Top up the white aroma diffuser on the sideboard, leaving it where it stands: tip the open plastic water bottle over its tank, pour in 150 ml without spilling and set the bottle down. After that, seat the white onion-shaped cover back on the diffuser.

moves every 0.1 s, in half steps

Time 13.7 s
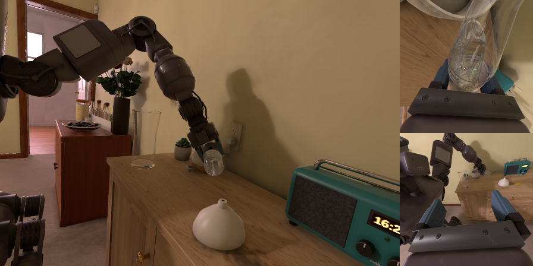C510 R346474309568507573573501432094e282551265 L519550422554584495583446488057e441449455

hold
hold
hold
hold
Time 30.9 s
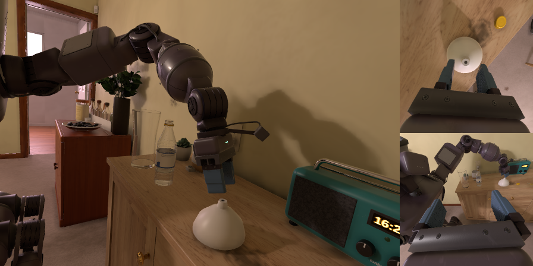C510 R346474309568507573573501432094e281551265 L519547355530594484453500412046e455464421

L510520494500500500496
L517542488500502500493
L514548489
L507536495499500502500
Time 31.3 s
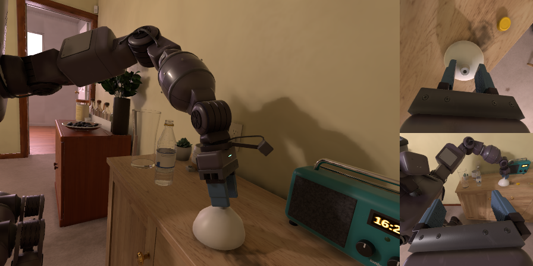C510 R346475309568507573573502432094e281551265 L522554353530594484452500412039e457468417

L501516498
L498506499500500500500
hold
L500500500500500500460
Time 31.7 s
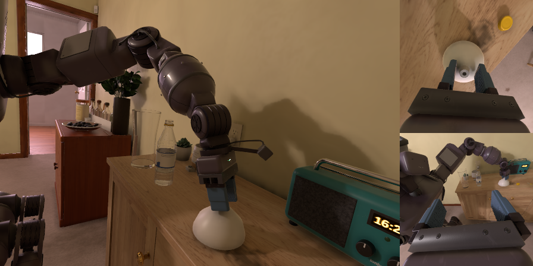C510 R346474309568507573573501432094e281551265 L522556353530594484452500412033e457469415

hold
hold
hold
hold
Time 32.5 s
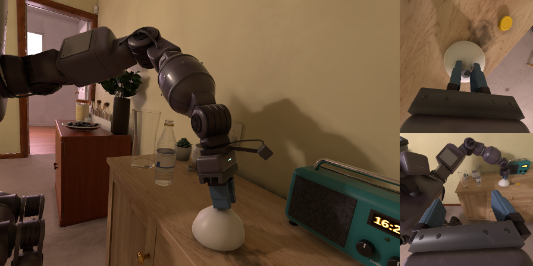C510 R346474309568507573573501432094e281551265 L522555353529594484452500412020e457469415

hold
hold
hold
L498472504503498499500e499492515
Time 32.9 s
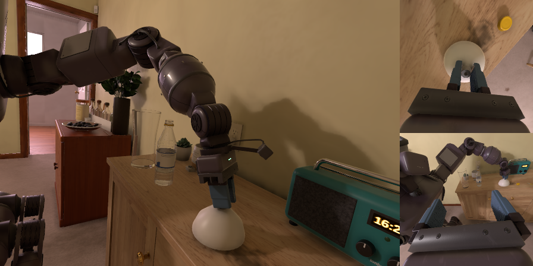C510 R346474309568507573573501432094e281551265 L522555353529594484452500412020e457469415

L497442512507494499500e495480529
L490418526513484500500
L484414539521474499500
L480414546523468498500
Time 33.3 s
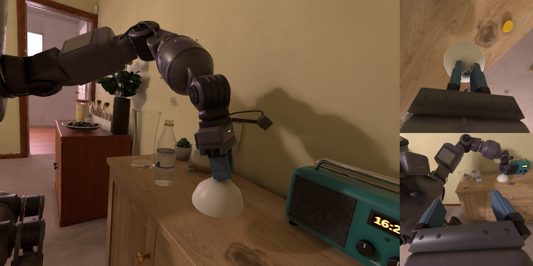C510 R346474309568507573573501432094e281550265 L519539359531595497464509407020e455462421

L480416550525468499500
L479418557524468500500
L476418559524468500500
L476418559524468500500
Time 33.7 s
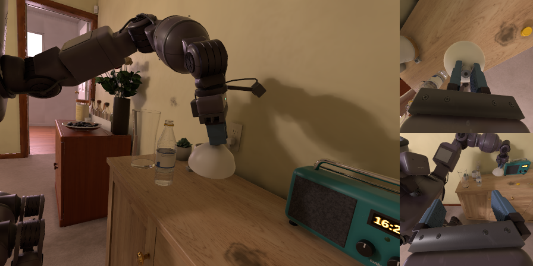C510 R346474309568507573573501432094e281551265 L515522370529594519485524404020e452456427

L476418559525468499500
L477414562524466500500
L477410562522466500500
L478408565521464499500e481474522
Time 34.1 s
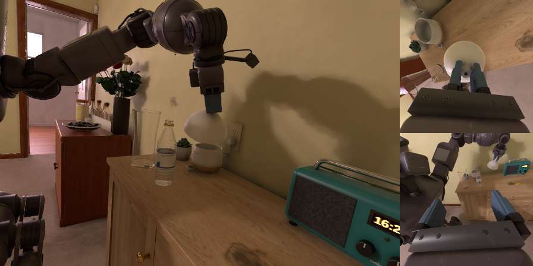C510 R346474309568507573573501432094e281551265 L510505383523589539507538408020e449451433

L480414570518464495500e477472525
L484436575510466494500e484488543
L491464578501470494500e495512562
L499488575496474494500e499526571
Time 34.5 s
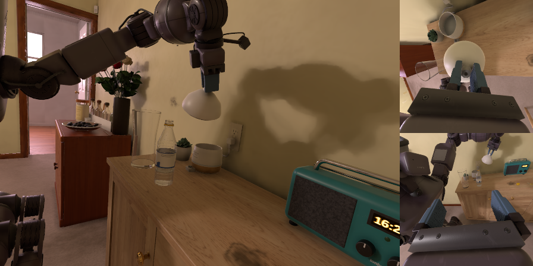C510 R346474309568507573573502432094e282551265 L507494396517587547527542413020e446449442

L501506567495480493500e497522563
L501520558493484492500e486502549
L502528556490484493500e475488539
L505530560490484493500e473488538
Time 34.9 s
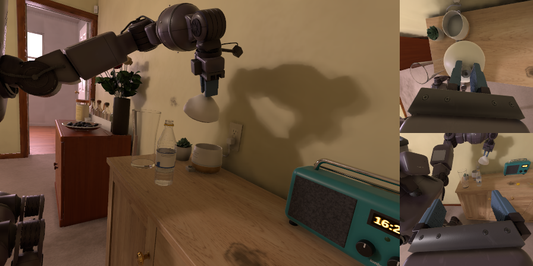C510 R346474309568507573573502432094e281551265 L508498410515589543541534416020e443451453

L506536563488484492500
L506538563488484492500
L505546573486482491500
L507556583484478488500
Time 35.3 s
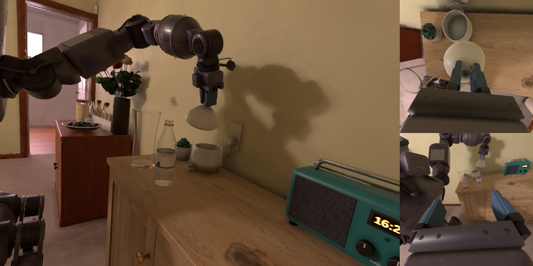C510 R346474309568507573573501432094e282551265 L509505421516591538551525418020e436447459

L507560592482476487500
L506560594484476488500
L507558592486480487500
L509558588486482487500
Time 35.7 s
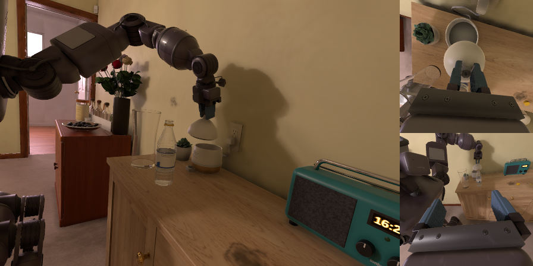C510 R346474309568507573573501432094e281551265 L511519442520594529567509426020e430444465

L507548579488484488500
L503536563489488490500
L502522538495492493500
hold
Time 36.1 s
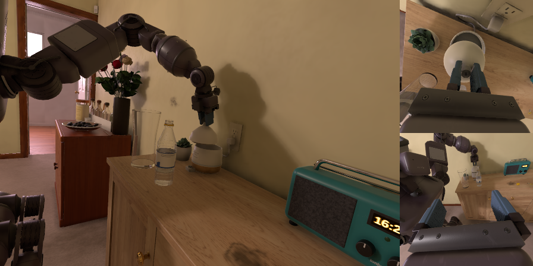C510 R346474309568507573573501432094e281551265 L512526454524594525573500431020e427444468

L501502503500500500500
hold
L500498500
hold
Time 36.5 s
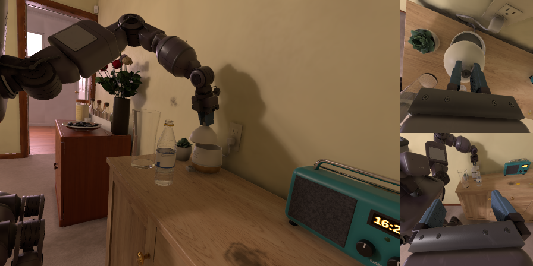C510 R346474309568507573573501432094e282551265 L512526454523594525572500431020e427444468

hold
L519504511
L535510524
L535518524
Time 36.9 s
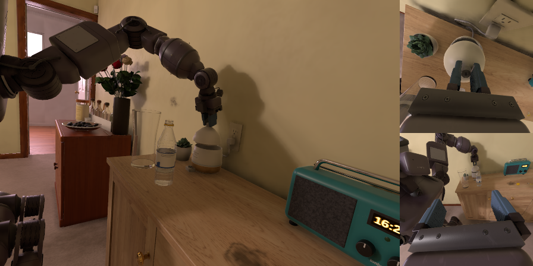C510 R346474309568507573573501432094e281551265 L515527456523594525572500431020e429446468

L520520514
L508516506
L503514504
L500514500
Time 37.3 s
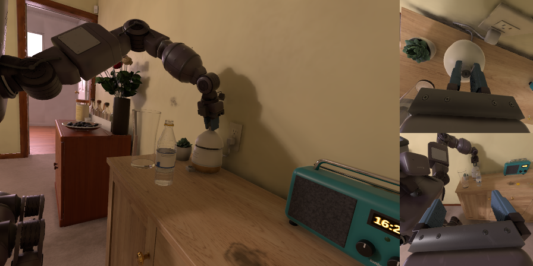C510 R346474309568507573573501432094e282551265 L518530458524594525572500431020e432448467

L499514497
L498514499
L500516500
L500520500
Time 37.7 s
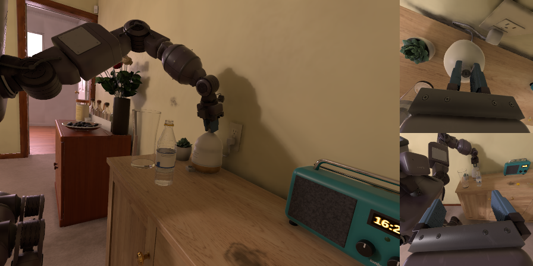C510 R346474309568507573573501432094e281551265 L518532458524594525573500431020e432449467

L501526498
hold
L501526498
hold
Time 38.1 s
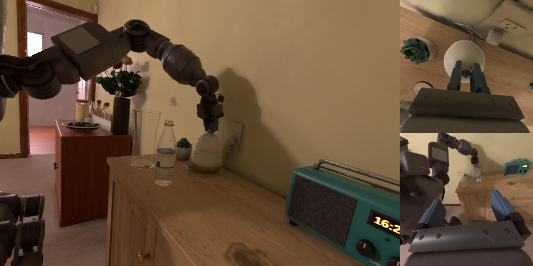C510 R345474309568507573573501432094e281551265 L518533458525594525573500431020e433449467

hold
L502516496
L502506496
L502502496
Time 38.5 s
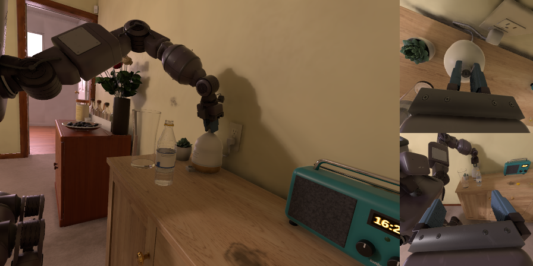C510 R346475309568507573573502432094e281551265 L518533458524594525573500431020e432449467

L501500498
L501498498
hold
hold
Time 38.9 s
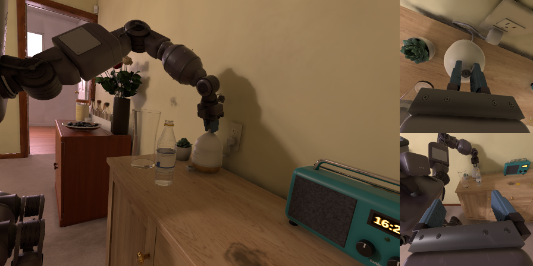C510 R346474309568507573573501432094e282551265 L518533458523594525572500431020e432449467

hold
L500500500500500500517
hold
hold
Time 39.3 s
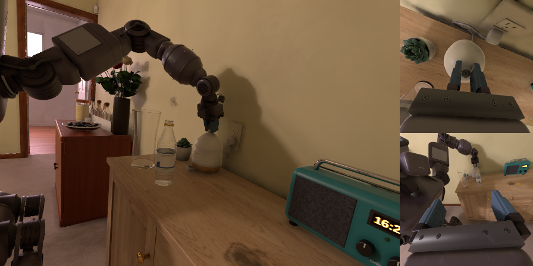C510 R346474309568507573573501432094e282550265 L518533458523594525572500431025e432449467

hold
hold
hold
L499486497500500500518
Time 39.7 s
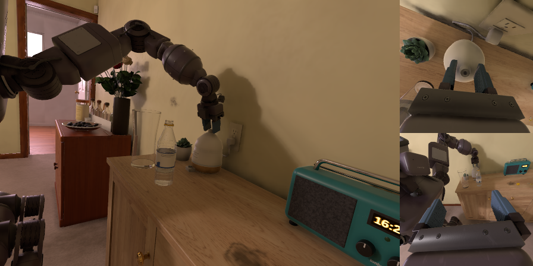C510 R346474309568507573573501432094e282551265 L518532458523594525572500431044e432449467

L497460492
L496438476500500500515
L491432454
L488434437500500500512
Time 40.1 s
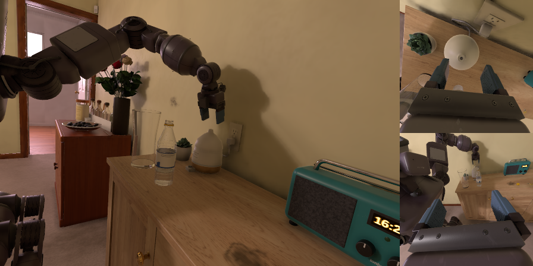C510 R346474309568507573573501432094e282550265 L517522453523594525572500431066e429446467

L488438428
L488446432500500500506
L489456444
L493472463
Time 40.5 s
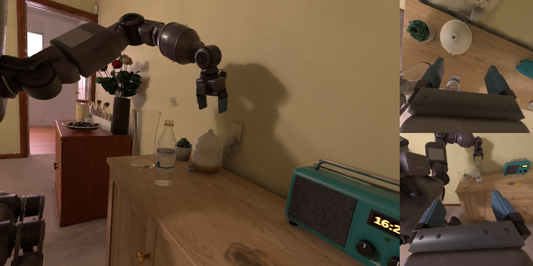C510 R346474309568507573573501432094e282551265 L514510439524594525572500431084e428444466

L497486483
L500498496
hold
hold
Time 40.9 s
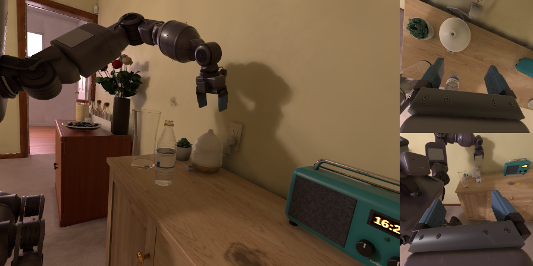C510 R346474309568507573573501432094e282551265 L514509437523594525572500431084e429443465

hold
hold
hold
hold
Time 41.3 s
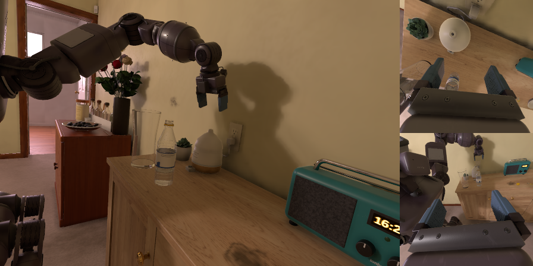C510 R346474309568507573573501432094e281551265 L514509437523594525572500431084e428443465

hold
hold
hold
hold
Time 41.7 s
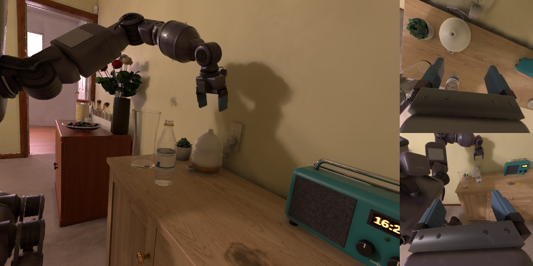C510 R346474309568507573573501432094e281551265 L514509437523594525572500431084e429443465

hold
hold
hold
hold
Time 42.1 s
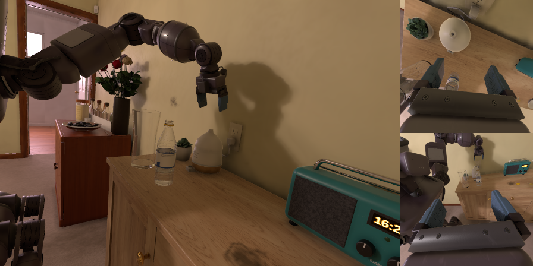C510 R346474309568507573573501432094e281551265 L514509437523594525572500431084e429443465

hold
hold
hold
hold
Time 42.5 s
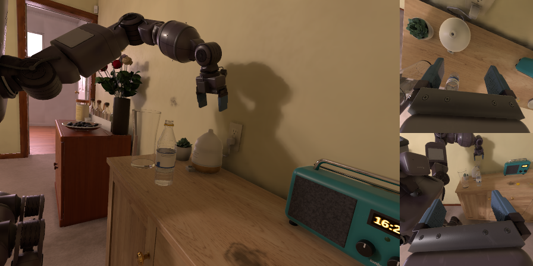C510 R346474309568507573573501432094e281551265 L514509437523594525572500431084e429443465

done
